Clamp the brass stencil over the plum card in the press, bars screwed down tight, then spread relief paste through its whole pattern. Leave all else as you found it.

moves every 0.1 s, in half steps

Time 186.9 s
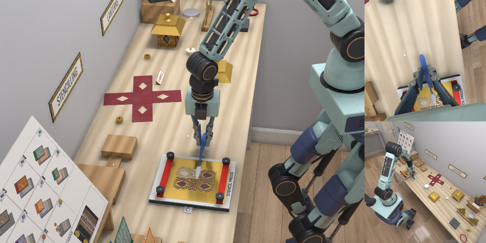C539 R510778574502600509599500484014e561644597

R516500496504494500500
R516500496504494500500
R514500496504494500500
R514502496504494500500
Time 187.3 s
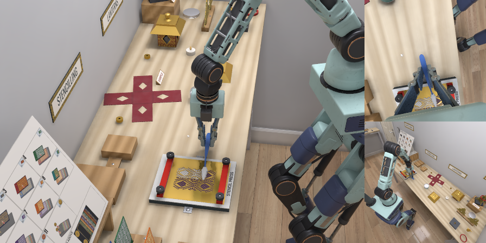C539 R514778573501599512599500488014e563643595

R516502496504494500500
R515500494506494499500
R514500496506496499500
R514500496504496500500
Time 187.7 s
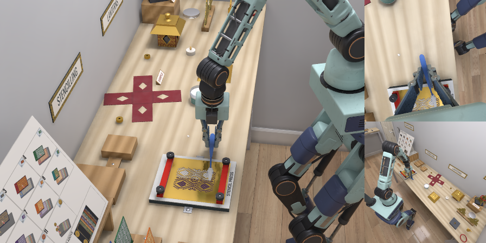C539 R517778573501599515600500492014e564642592

R514500496504494500500
R511500495504494500500
R509502495504496500500
hold
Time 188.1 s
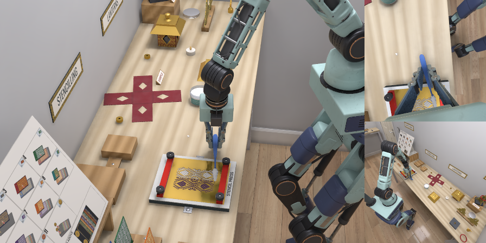C539 R519779572501598518600500495014e565642591

R502496502502500500500
R501478506504500500500
R500460514506502499500
R499450544510502499500
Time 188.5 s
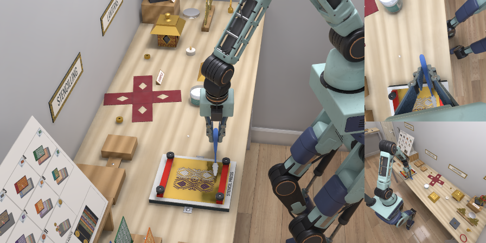C539 R519774573501598521600500495014e568640591

R495452579514504498500
R494454605518506498500
R496458619522506497500
R496462621522504497500
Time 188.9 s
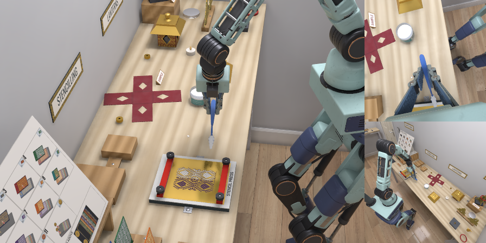C539 R518763597503594534600500491014e573635596

R494464622522504497500
R495464625522506497500
R493466626522506497500
R495466625524504497500
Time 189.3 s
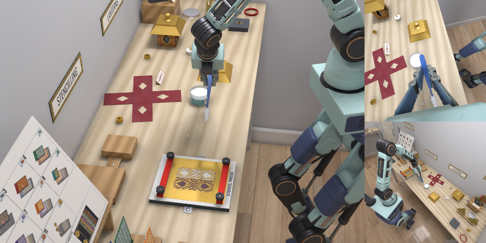C539 R516755625506588548599500487014e575634601

R495468625524504497500
R494472624522504497500
R494476622522504497500
R493482614520504498500
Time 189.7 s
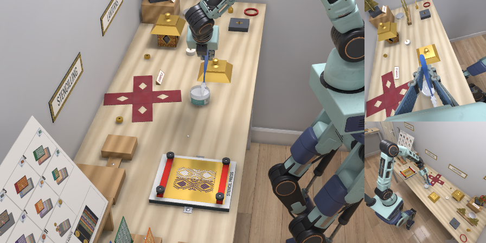C539 R515749652510579561599500484014e573635605

R496492599518504498500
R498508569514502498500
R498518536508502499500e477516511
R497514512504500500500
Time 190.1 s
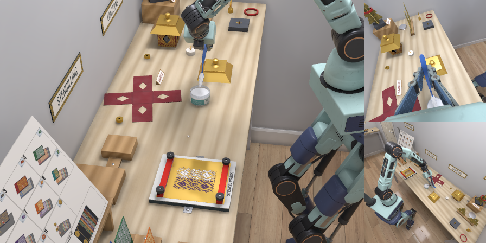C539 R514751665513573567598500481014e568638608

hold
hold
hold
hold
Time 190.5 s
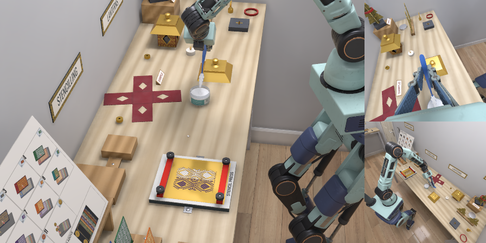C539 R514751665512573567598500482014e567639608

R496510486506500499500
R495522472512500499500
R495530472
R495534478504500500500
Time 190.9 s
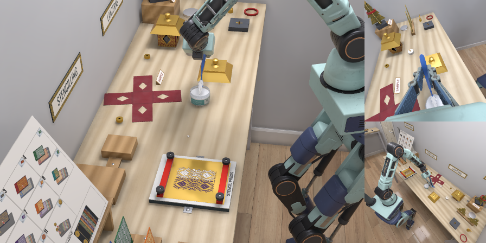C539 R513755661513569571598500482014e563642604

R498536484500500500500
R496534486498500500500
R500516496492500501500
R501494508488500503500
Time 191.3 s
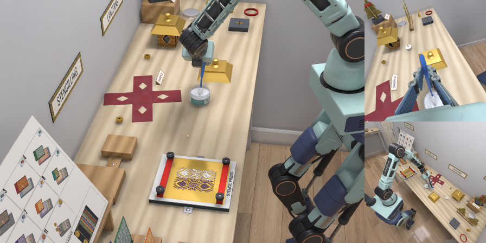C539 R513761659513571569598500482014e560645604

R504480518484500504500
R505476522480500504500
R505478522482500502500
R504482518486500502500
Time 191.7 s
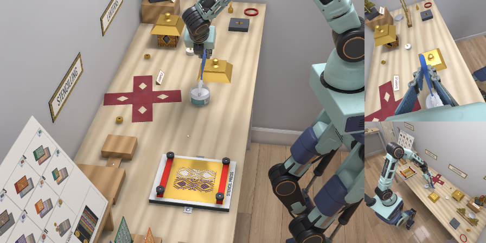C539 R514757663511579560598500482014e567639610

R501490508
hold
hold
hold
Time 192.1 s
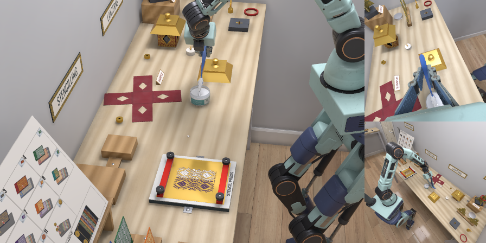C539 R514756663511581558598500482014e568638612

hold
hold
R500484496494500501500
R498470484488502503500
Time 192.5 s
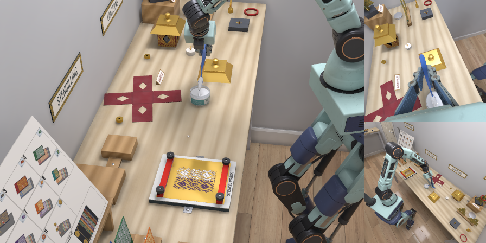C539 R514753663510582556598500482014e569637612

R493476455476504505500
R485492425466502506500
R479504406465502508500
R478512396469504508500
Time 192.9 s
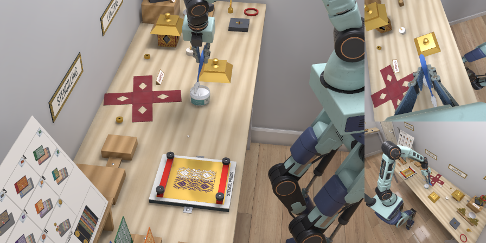C539 R511752646507593536598500480014e575634614

R477514392474504505500
R479516394478504505500
R479518394484504504500
R479520392488504503500
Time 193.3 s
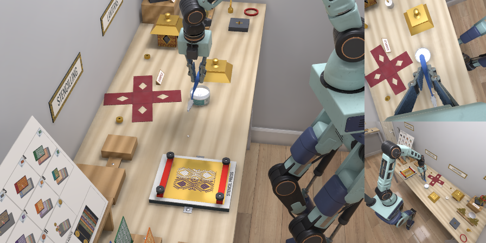C539 R506755622505597522597500477014e573635611

R477520394492504501500
R480520396494504501500
R479520394496504502500
R479522394496504502500
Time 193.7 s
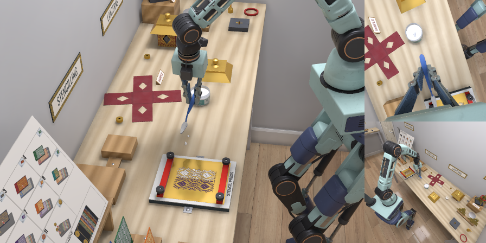C539 R502760599505598519596500474014e568638604

R480524396498504500500
R478526400498504500500
R478528400498504500500
R480532402498504500500
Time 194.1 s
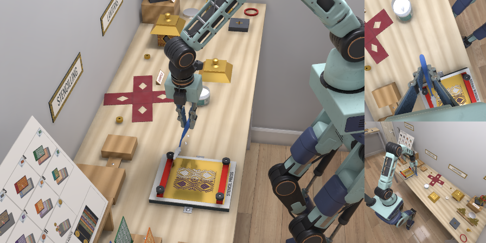C539 R498766577506598518596499470014e560645595

R483542407500504502500
R485550421
R490548451498502502500
R496538482
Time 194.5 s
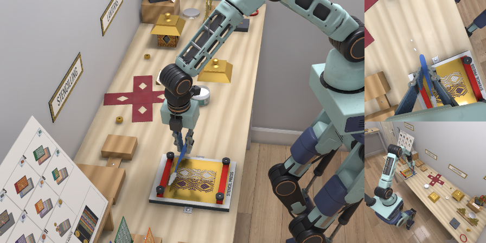C539 R495776563506598518595500468014e553655585

R500524498500500500500
R500512500
R500506500504500500500
R500502500506500497500
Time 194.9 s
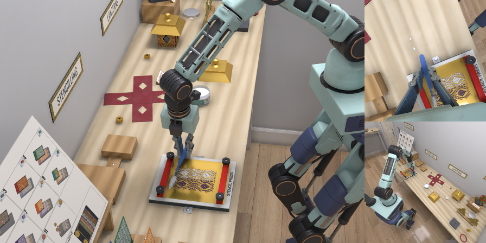C539 R496778563506598520595500468014e552657584

R502500500506500497500
R506502499506498497500
R512502499504496500500
R514500496504494500500
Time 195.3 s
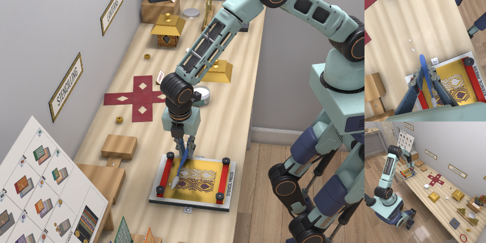C539 R497779562507597523595500470014e552658582

R514500496504494500500
R516500498504494498500
R516500498504494498500
R516500496504494498500
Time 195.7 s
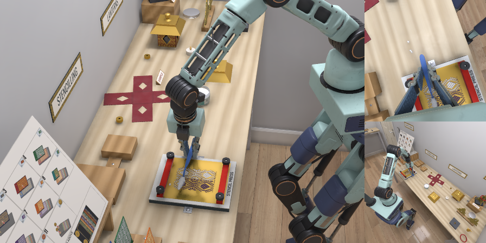C539 R501779562507596526597500475014e553657580

R516500496506494499500
R514500496506496499500
R514500496504496500500
R516502496504494498500
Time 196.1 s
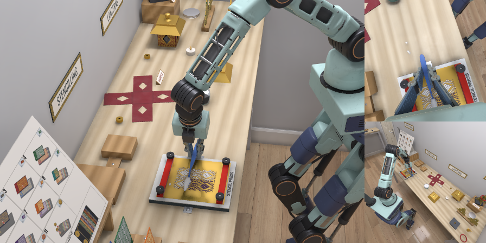C539 R504779561506595530598500478014e555656578

R516502496504494500500
R516502496504494500500
R514500498504494500500
R514500496504494498500
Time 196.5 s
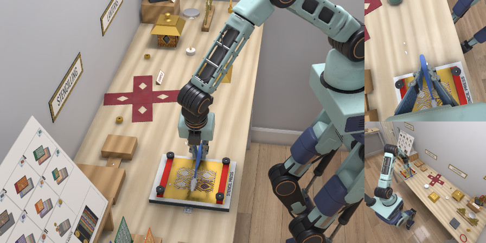C539 R507779560505594533599500483014e556655577

R516500496504496498500
R516502496504496500500
R516500496504494500500
R514500496506494499500
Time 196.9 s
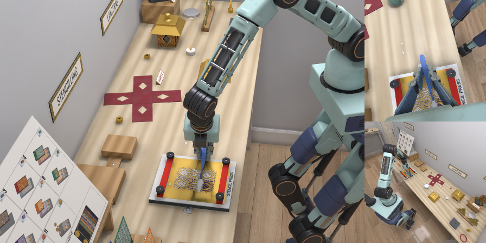C539 R510779560505593536599500487014e558655575

R514500496506494499500
R516502496504494500500
R516500496504496500500
R514500496504496500500
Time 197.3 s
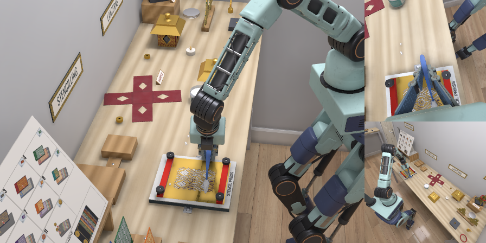C539 R514779559503592540600500491014e559654572

R514500496504494500500
R514500496504494500500
R514502496504496500500
R510502497504496500500
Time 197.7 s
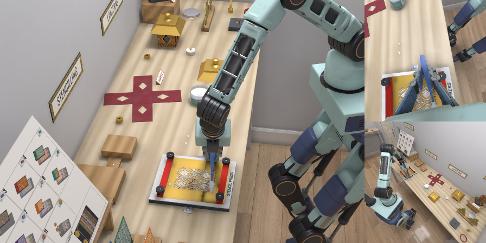C539 R517779558502591542600500495014e561654571

R506500497504498500500
R502496500
R500480502502508500500
R501464512500520500500
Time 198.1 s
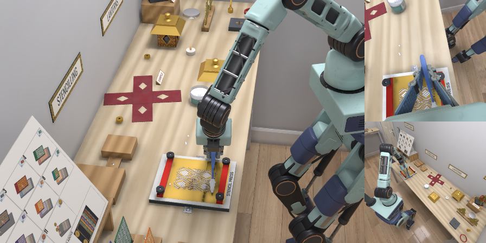C539 R517776558503590544600500491014e561653570

R507464541500542500500
R513472575500564498500
R516486599500584498500
R519496613500594498500
